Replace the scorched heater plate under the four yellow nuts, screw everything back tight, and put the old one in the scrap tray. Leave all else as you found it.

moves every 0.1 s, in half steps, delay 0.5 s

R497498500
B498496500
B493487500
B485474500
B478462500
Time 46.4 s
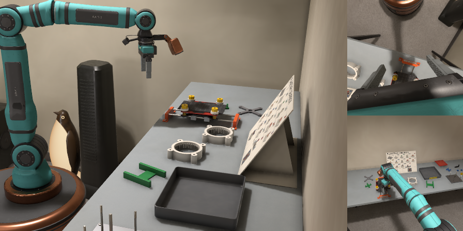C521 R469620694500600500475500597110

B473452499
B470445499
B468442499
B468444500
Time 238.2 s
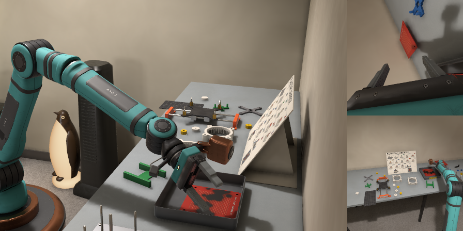C521 R524641476557539427475592530089

hold
R499496501
R499498501
R500508500
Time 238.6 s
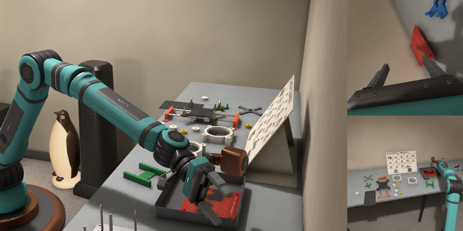C521 R528639462554529421484596524089

R503522500
R508544497
R511560494
R512566489
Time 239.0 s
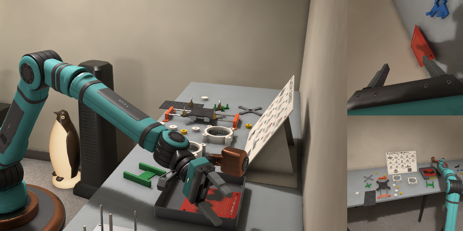C521 R528639462554529421484596524089

R513560485
R516546479
R518534474
R521520468
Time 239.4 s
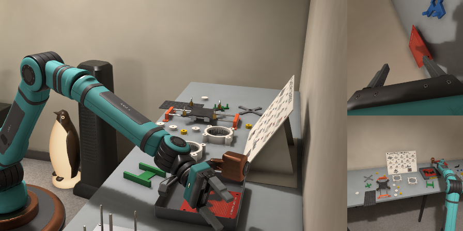C521 R529644462554529421484596524089

R522512463
R521504465
R517504469
R512502478499500499500
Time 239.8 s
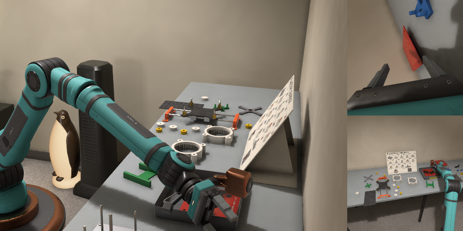C521 R532654459554529421484596524089

R508498485
R504498493
R500496497500500500460
R497492500500500500460
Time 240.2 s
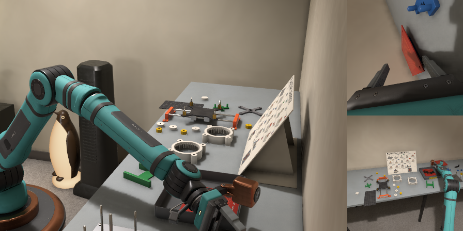C521 R536657453554529421484596524089

R497488500500500500460
R497480503499500499460
R497474503497500497460
R495462506490500493473
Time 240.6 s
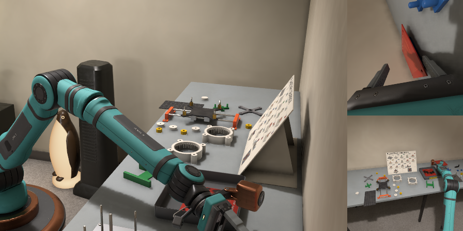C521 R538658450554528420484596523089

R491452510481502488500
R487440515474500482500
R486432522471500479500
R483432528474498482500
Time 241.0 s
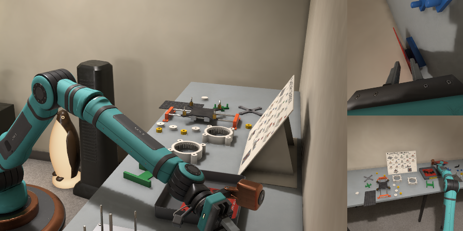C521 R538656450554528420484596523016

R479440532481500488500
R480454531490500493500
R483468525
R489478515
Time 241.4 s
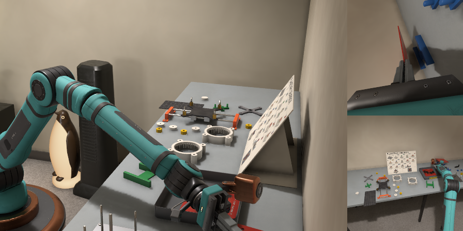C521 R537649451555516418491599513003

hold
R496494502499500499500
R499494501
hold
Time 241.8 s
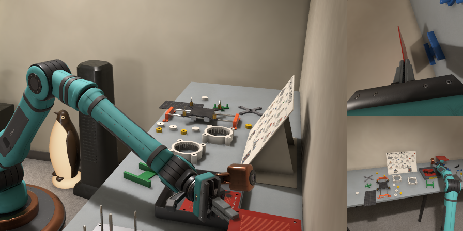C521 R534640456556504417498600503003

R499494501
hold
R496486513
R496468531
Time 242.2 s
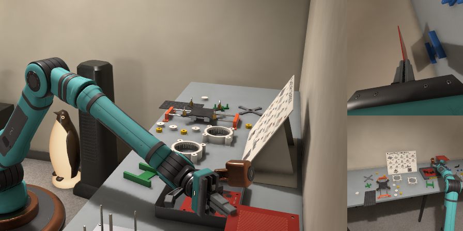C521 R533639457556504417498600503003

R494454567
R491452605
R489464638
R490478658499500499500
R489488665
R489496665
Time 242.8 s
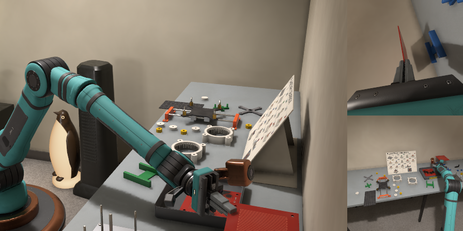C521 R533638459556504417498600503003

R489498665
R489496665
R489496668499502499500
R489496668
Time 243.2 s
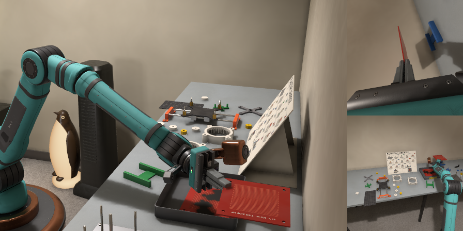C521 R531631479556503417498600503003

R489496668
R490496666
R490496666
R490496666
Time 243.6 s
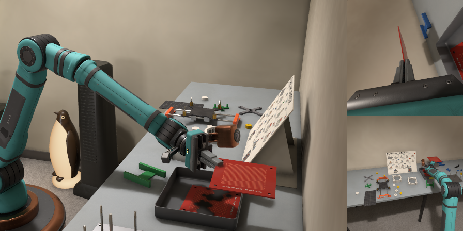C521 R530631507555503417498600503003

R490496666
R489496668
R489496668
R489496668
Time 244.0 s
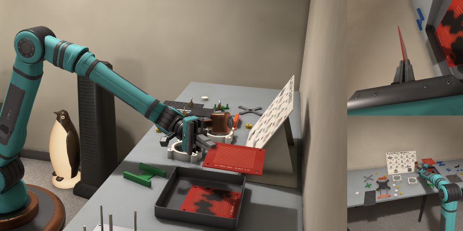C521 R528631535555503416498600502003

R490494666
R492496668
R492498668499500499500
R490496669
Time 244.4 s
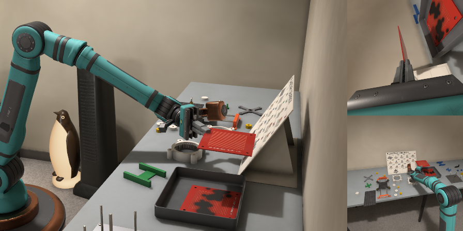C521 R526631563555503416498600503003

R489496668
R492496668499500499500
R490498666
R492498668
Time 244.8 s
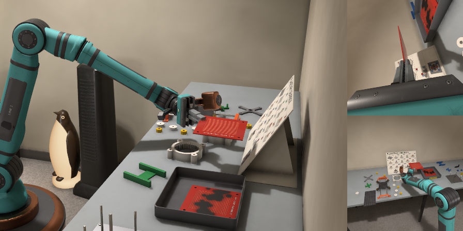C521 R524631591555503416498600503003

R492496668
R492494668
R490496666
R490496666
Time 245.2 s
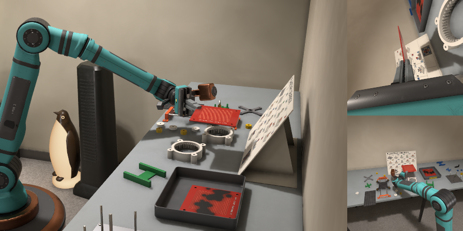C521 R522631619554503416498600502003

R490496666
R492498668499502499500
R493508660
R494528650
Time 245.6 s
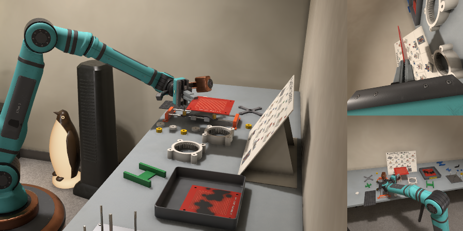C521 R521631648554503416498600502003

R493552631
R494572608
R495574577
R498560544
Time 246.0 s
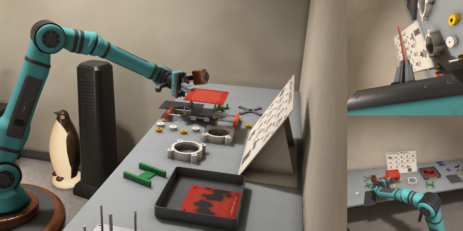C521 R519631676554503416498600502003

R498536517
R497516503
hold
hold
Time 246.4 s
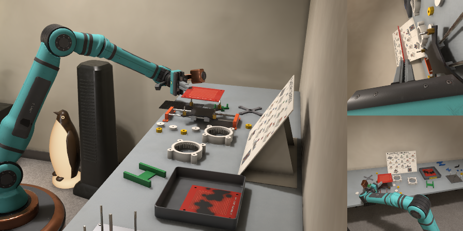C521 R517639700553503415498600502003

hold
hold
hold
R500496497
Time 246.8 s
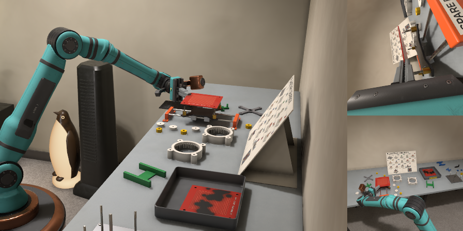C521 R517647706553502416498600502003

R500496494
hold
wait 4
R501498499
R501502499
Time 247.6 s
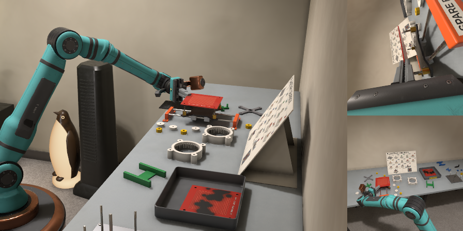C521 R517648705554503416498600502003

R501506499
R500510497
R499512499
R499514499
R499516499
R499518499
R500520497
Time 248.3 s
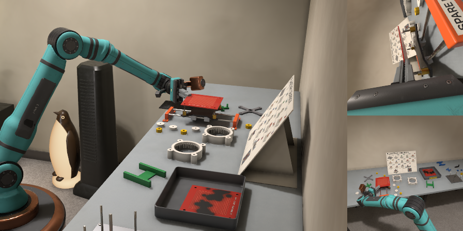C521 R518648705553503416498600502003

R500518497
R500516497
R499510499
R497506497
